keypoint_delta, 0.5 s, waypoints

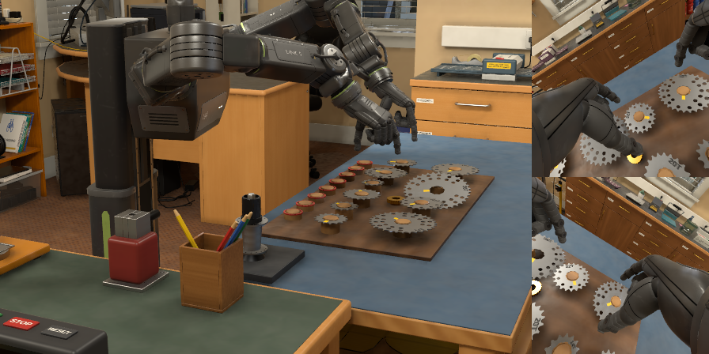R 223 381 1645, 11 97 23, 91 0 -42, 49, tips 12 -3 105, 13 81 106, 6 37 63, -8 34 55, -18 33 50. L 277 381 1762, -10 97 -23, -91 1 42, 49, tips 12 2 105, 13 -81 106, 6 -37 63, -8 -34 55, -18 -33 50. Base. Camera 557, 0 26 97, 100 1 0

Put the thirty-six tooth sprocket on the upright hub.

R501500501503501498495501502t500500500i500501499m500500500r500500499l500500500 L500500501513501493488501505t537470495i503482492m498489525r499498517l499500506 B500500500
